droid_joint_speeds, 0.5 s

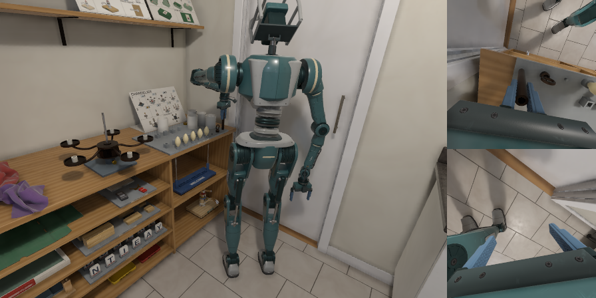R joints 1 27 -83 35 -156 9 60, 83 -329 482, 0 0 -100, 0 -100 0, 110. L joints 79 25 -103 71 -94 71 94, 538 146 907, 0 0 -100, -72 69 0, 20. Torso joints 499. Base. Camera -1181 400 1421, 90 -14 -41, -13 -99 5

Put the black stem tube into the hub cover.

[0.00, 0.00, 0.01, 0.01, -0.01, 0.00, 0.00, 0.00, 0.13, 0.06, 0.02, 0.13, 0.06, 0.11, 0.05, 0.91, -0.001, 0.000, 0.000, 0.000]
